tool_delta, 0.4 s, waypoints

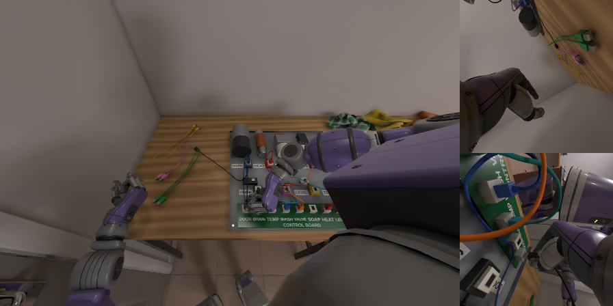R 62 511 200, -77 64 2, -2 1 -100, 4, tips 16 33 124, 16 59 125, 7 45 63, -10 43 56. L -322 410 237, -65 -4 76, -76 5 -65, 12, tips 15 -27 124, 15 -66 125, 6 -43 74, -10 -40 66. Base. Head -28 50. Camera 1409, 0 76 64, 100 0 0

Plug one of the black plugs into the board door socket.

R494500495499500499496t501503500i501496499m500500500r500499501 L500500500t500500500i500500501m500500500r500500500 B500500500
